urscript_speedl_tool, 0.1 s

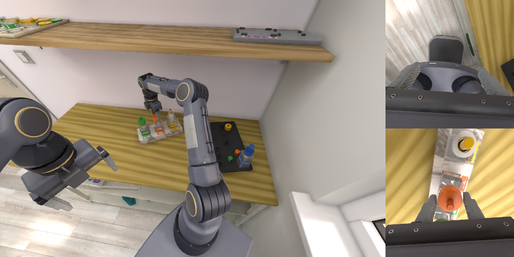R -219 573 629, 1 100 0, 65 -1 -76, 50. L -257 361 137, 0 100 0, 59 0 81, 110. Base. Head -54 47. Camera 730, 0 74 68, 100 0 0

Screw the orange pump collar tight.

speedl(in_tool([0.000, -0.002, 0.007, -0.01, 0.02, -2.14]), a=5) # right
rq_move(140) # right
speedl(in_tool([0.000, 0.000, 0.000, 0.00, 0.00, 0.00]), a=5) # left
rq_move(0) # left
set_base([0.000, 0.000, 0.00])
set_head([0.00, 0.00])
